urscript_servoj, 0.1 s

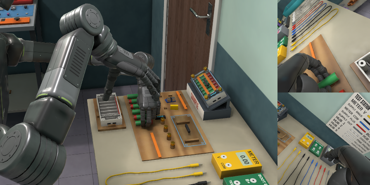R joints 126 56 -76 114 -91 99 -123, 435 -229 358, 0 0 -100, 100 0 0, 96, tips 15 -12 123, 21 106 124, 4 106 125, -13 107 122, -28 104 102. L joints 70 33 -62 74 96 -75 -58, 547 123 14, 0 0 -100, 1 100 0, 13, tips 15 -34 123, 24 -62 125, 6 -62 124, -10 -40 63, -21 -40 58. Torso joints 218. Base. Camera 299 -1028 856, 16 84 -52, 98 -19 0
servoj([2.1995, 0.9817, -1.3264, 1.9936, -1.5843, 1.7214, -2.1399]) # right
rq_move(0) # right
set_thumb([0.015, -0.012, 0.123]) # right
set_index([0.021, 0.106, 0.124]) # right
set_middle([0.004, 0.106, 0.125]) # right
set_ring([-0.013, 0.107, 0.122]) # right
set_little([-0.028, 0.104, 0.102]) # right
servoj([1.2194, 0.5695, -1.0768, 1.2986, 1.6685, -1.3065, -1.0151]) # left
rq_move(221) # left
set_thumb([0.015, -0.034, 0.123]) # left
set_index([0.024, -0.062, 0.125]) # left
set_middle([0.006, -0.062, 0.124]) # left
set_ring([-0.010, -0.040, 0.063]) # left
set_little([-0.021, -0.040, 0.058]) # left
set_torso([0.218])
set_base([0.000, 0.000, 0.0000])

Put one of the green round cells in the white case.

servoj([1.2182, 0.5695, -1.0765, 1.2992, 1.6689, -1.3051, -1.0158]) # left
rq_move(255) # left
set_thumb([0.018, -0.059, 0.113]) # left
set_index([0.022, -0.050, 0.121]) # left
set_middle([0.005, -0.051, 0.120]) # left
set_ring([-0.010, -0.040, 0.060]) # left
set_little([-0.020, -0.039, 0.056]) # left
